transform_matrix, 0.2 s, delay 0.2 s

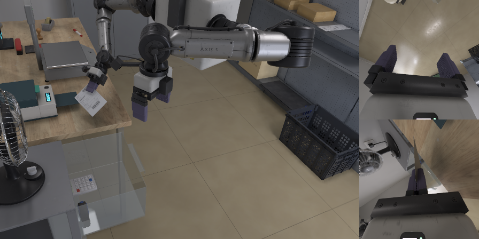R 317 -337 345, 72 27 -64, -60 -22 -77, 0. L 498 331 714, 1 0 -100, -96 -27 0, 94. Base. Camera 917 812 1169, -59 -53 -61, -72 69 9
right matrix: 0.350 -0.599 0.720 0.317 -0.937 -0.221 0.272 -0.337 -0.004 -0.770 -0.639 0.345; gripper: 0.000
left matrix: 0.270 -0.963 0.005 0.498 -0.963 -0.270 -0.004 0.331 0.005 -0.004 -1.000 0.714; gripper: 0.094
base: 0.000 0.000 0.000

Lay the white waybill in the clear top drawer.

right matrix: 0.351 -0.599 0.720 0.316 -0.937 -0.220 0.273 -0.336 -0.006 -0.770 -0.638 0.345
left matrix: 0.270 -0.963 0.004 0.498 -0.963 -0.270 -0.003 0.332 0.004 -0.003 -1.000 0.714
base: 0.012 0.035 0.243
